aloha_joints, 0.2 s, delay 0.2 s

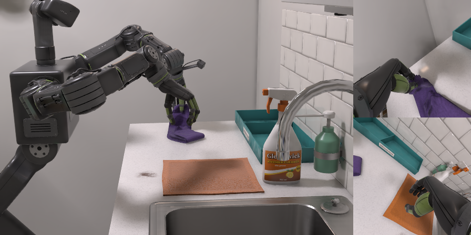R joints 114 59 -94 121 -103 80 -116, 460 -216 1051, 0 1 -100, 100 0 0, 34, tips 15 23 124, 21 71 125, 4 72 125, -13 72 122, -28 74 109. L joints 118 26 -114 96 94 -103 148, 490 176 996, 5 -9 -99, -10 -99 9, 2, tips 15 -36 126, 22 -52 126, 4 -53 127, -12 -47 122, -28 -49 109. Torso joints 370. Base. Camera 369 -1656 1438, 5 97 -25, 100 -6 -2
[2.051, 0.447, -1.988, 1.680, 1.643, -1.791, 2.588, 0.02, 0.015, -0.036, 0.126, 0.022, -0.052, 0.126, 0.004, -0.053, 0.127, -0.012, -0.047, 0.122, -0.028, -0.049, 0.109, 1.992, 1.029, -1.639, 2.109, -1.801, 1.402, -2.031, 0.35, 0.015, 0.023, 0.124, 0.021, 0.071, 0.125, 0.004, 0.072, 0.125, -0.013, 0.072, 0.122, -0.028, 0.074, 0.109, 0.370, 0.000, 0.000, 0.000]

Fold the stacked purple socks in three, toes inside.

[2.055, 0.259, -1.961, 1.537, 1.719, -1.787, 2.632, 0.00, 0.017, -0.059, 0.118, 0.020, -0.039, 0.122, 0.004, -0.046, 0.123, -0.012, -0.047, 0.122, -0.028, -0.050, 0.109, 1.991, 1.029, -1.640, 2.108, -1.802, 1.401, -2.031, 0.35, 0.015, 0.023, 0.124, 0.021, 0.071, 0.125, 0.004, 0.072, 0.125, -0.013, 0.072, 0.122, -0.028, 0.073, 0.109, 0.370, 0.000, 0.000, 0.000]
